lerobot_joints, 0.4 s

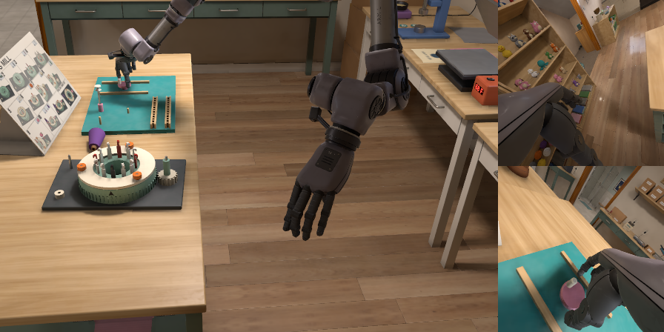R joints -25 44 47 16 -40 112, 48 -774 49, 0 1 -100, -40 -92 -1, 44, tips 15 6 124, 24 87 125, 5 44 74, -11 40 66, -27 37 59. L joints 24 25 91 24 -78 0, 592 424 327, 0 0 -100, -100 0 0, 96, tips 15 12 123, 26 -105 124, 5 -106 125, -16 -106 122, -40 -102 103. Torso joints 787. Base. Camera 1295 816 947, -66 -51 -55, -62 78 3
{"right_j1.pos": -25.2, "right_j2.pos": 43.6, "right_j3.pos": 46.5, "right_j4.pos": 15.7, "right_j5.pos": -40.4, "right_j6.pos": 112.3, "right_grip.pos": 46, "right_thumb_x.pos": 14.7, "right_thumb_y.pos": 6.3, "right_thumb_z.pos": 124.4, "right_index_x.pos": 24.1, "right_index_y.pos": 86.6, "right_index_z.pos": 125.4, "right_middle_x.pos": 5.0, "right_middle_y.pos": 43.6, "right_middle_z.pos": 74.0, "right_ring_x.pos": -11.3, "right_ring_y.pos": 40.4, "right_ring_z.pos": 65.7, "right_little_x.pos": -27.0, "right_little_y.pos": 37.4, "right_little_z.pos": 59.0, "left_j1.pos": 24.2, "left_j2.pos": 24.6, "left_j3.pos": 90.9, "left_j4.pos": 24.4, "left_j5.pos": -78.0, "left_j6.pos": 0.4, "left_grip.pos": 100, "left_thumb_x.pos": 15.0, "left_thumb_y.pos": 12.0, "left_thumb_z.pos": 123.1, "left_index_x.pos": 25.9, "left_index_y.pos": -105.4, "left_index_z.pos": 124.4, "left_middle_x.pos": 5.0, "left_middle_y.pos": -106.2, "left_middle_z.pos": 125.3, "left_ring_x.pos": -16.1, "left_ring_y.pos": -106.3, "left_ring_z.pos": 121.7, "left_little_x.pos": -39.7, "left_little_y.pos": -102.0, "left_little_z.pos": 103.2, "t1.pos": 786.9, "forward.pos": 0.0, "left.pos": 0.0, "turn_left.pos": 0.0}

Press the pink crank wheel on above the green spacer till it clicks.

{"right_j1.pos": -21.6, "right_j2.pos": 42.0, "right_j3.pos": 41.6, "right_j4.pos": 13.8, "right_j5.pos": -38.4, "right_j6.pos": 110.9, "right_grip.pos": 46, "right_thumb_x.pos": 14.8, "right_thumb_y.pos": 6.4, "right_thumb_z.pos": 124.5, "right_index_x.pos": 24.3, "right_index_y.pos": 86.9, "right_index_z.pos": 125.4, "right_middle_x.pos": 5.0, "right_middle_y.pos": 43.6, "right_middle_z.pos": 74.1, "right_ring_x.pos": -11.5, "right_ring_y.pos": 40.3, "right_ring_z.pos": 65.2, "right_little_x.pos": -27.3, "right_little_y.pos": 37.3, "right_little_z.pos": 59.1, "left_j1.pos": 24.2, "left_j2.pos": 24.6, "left_j3.pos": 90.8, "left_j4.pos": 24.5, "left_j5.pos": -78.0, "left_j6.pos": 0.4, "left_grip.pos": 100, "left_thumb_x.pos": 15.0, "left_thumb_y.pos": 11.9, "left_thumb_z.pos": 123.1, "left_index_x.pos": 25.9, "left_index_y.pos": -105.4, "left_index_z.pos": 124.4, "left_middle_x.pos": 5.0, "left_middle_y.pos": -106.2, "left_middle_z.pos": 125.3, "left_ring_x.pos": -16.1, "left_ring_y.pos": -106.3, "left_ring_z.pos": 121.7, "left_little_x.pos": -39.7, "left_little_y.pos": -102.0, "left_little_z.pos": 103.2, "t1.pos": 786.9, "forward.pos": 0.0, "left.pos": 0.0, "turn_left.pos": 0.0}
